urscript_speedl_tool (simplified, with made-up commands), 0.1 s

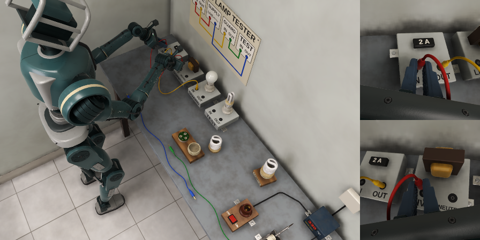R 57 1362 1233, 44 68 58, 79 0 -61, 11. L -33 1367 1366, 72 67 18, 24 1 -97, 11. Base. Camera 1459, 3 84 54, 100 -4 0

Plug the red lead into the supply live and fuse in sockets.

right: speedl(in_tool([-0.004, -0.003, 0.006, 0.00, 0.00, 0.00]), a=5)
right: rq_move(255)
left: speedl(in_tool([0.001, 0.000, 0.000, -0.01, -0.05, -0.01]), a=5)
left: rq_move(254)
set_base([0.000, 0.000, 0.00])
